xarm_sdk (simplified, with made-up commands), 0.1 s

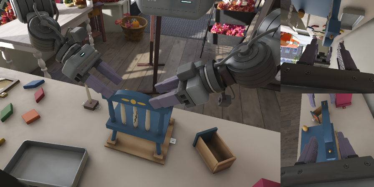R 506 -56 273, -1 80 -59, 100 2 0, 48. L 504 72 276, 2 -80 -60, 100 3 -1, 47. Base. Camera 830 139 587, -69 -25 -68, -33 94 -1
right.set_servo_cartesian([506.3, -56.4, 273.0, 179.6, -53.5, 91.5])
right.set_gripper_position(431)
left.set_servo_cartesian([504.1, 72.4, 276.3, -178.7, 53.4, 92.9])
left.set_gripper_position(428)
base.move(0.0, 0.0, 0.0)

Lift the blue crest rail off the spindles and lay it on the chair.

right.set_servo_cartesian([507.0, -52.1, 257.8, 179.9, -55.0, 90.7])
left.set_servo_cartesian([506.7, 68.1, 260.0, -180.4, 55.2, 90.0])
base.move(0.0, 0.1, 0.0)
